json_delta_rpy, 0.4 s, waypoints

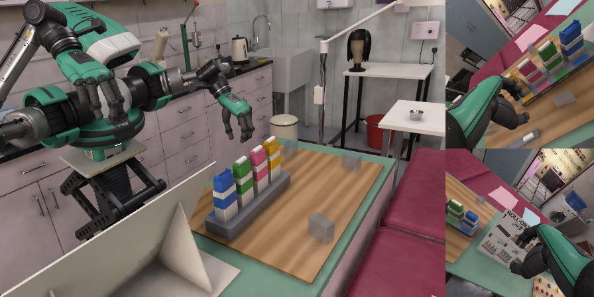R 522 -281 359, 1 0 -100, 100 -1 1, 38, tips 15 20 125, 24 73 125, 6 73 126, -10 41 66, -21 39 59. L 556 123 166, 2 0 -100, -100 4 -2, 33, tips 15 -23 125, 24 -71 125, 7 -71 126, -10 -40 66, -22 -39 60. Base. Camera 1114 -637 546, -58 71 -40, 79 60 -9

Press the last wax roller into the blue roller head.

{"right": {"position": {"x": -0.1, "y": 0.1, "z": 0.2}, "rotation": {"roll": -0.1, "pitch": 0.0, "yaw": 0.0}, "grip": 0.39, "thumb": {"thumb_x": 0.1, "thumb_y": 0.2, "thumb_z": 0.0}, "middle": {"middle_x": 0.0, "middle_y": -0.1, "middle_z": 0.0}, "ring": {"ring_x": 0.0, "ring_y": 0.1, "ring_z": -0.3}, "little": {"little_x": 0.1, "little_y": -0.7, "little_z": 0.5}}, "left": {"position": {"x": -35.9, "y": 58.6, "z": -64.6}, "rotation": {"roll": 0.2, "pitch": 0.7, "yaw": 1.4}, "thumb": {"thumb_x": 0.2, "thumb_y": -0.5, "thumb_z": 0.0}, "index": {"index_x": 0.0, "index_y": 0.4, "index_z": 0.0}, "middle": {"middle_x": 0.0, "middle_y": 0.4, "middle_z": 0.0}, "little": {"little_x": 0.6, "little_y": -0.1, "little_z": -0.5}}, "base": {"forward": -0.1, "left": -0.1, "turn_left": 0.0}}
